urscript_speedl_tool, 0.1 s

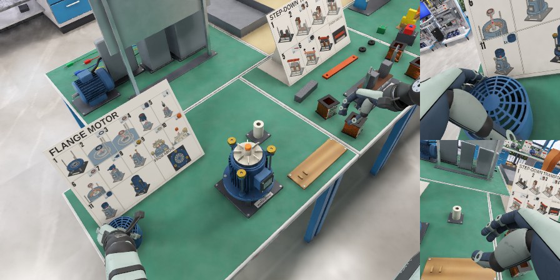R 312 650 591, -49 87 -11, -21 0 98, 25, tips 13 20 104, 20 58 106, 6 58 105, -8 34 55. L -343 855 379, 13 91 40, 95 0 -31, 81, tips 14 14 101, 18 -94 101, 3 -93 104, -11 -91 102. Base. Camera 902, -7 77 64, 100 10 0

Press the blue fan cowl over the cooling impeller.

speedl(in_tool([0.000, 0.000, 0.000, 0.00, 0.00, 0.00]), a=5) # right
rq_move(175) # right
set_thumb([0.000, 0.000, 0.000]) # right
set_index([0.000, 0.000, 0.000]) # right
set_middle([0.000, 0.000, 0.000]) # right
set_ring([0.000, 0.000, 0.000]) # right
speedl(in_tool([0.008, -0.001, -0.016, 0.00, 0.00, 0.00]), a=5) # left
rq_move(0) # left
set_thumb([-0.013, -0.003, -0.005]) # left
set_index([0.000, 0.000, 0.000]) # left
set_middle([0.000, 0.000, 0.000]) # left
set_ring([-0.001, 0.010, 0.003]) # left
set_base([0.000, 0.000, 0.00])
